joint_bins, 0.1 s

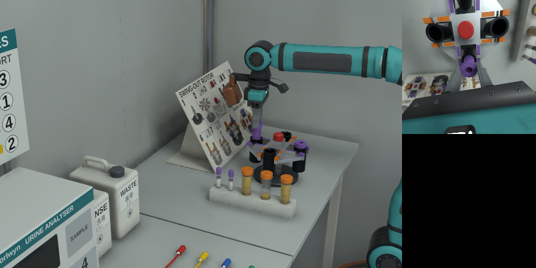R joints -11 -12 105 0 87 -4, 522 89 1020, 0 -1 -100, -26 97 0, 35. Camera -252 1646 1730, 49 -77 -40, -84 -54 1

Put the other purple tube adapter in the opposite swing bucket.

128 128 131 128 125 128 62
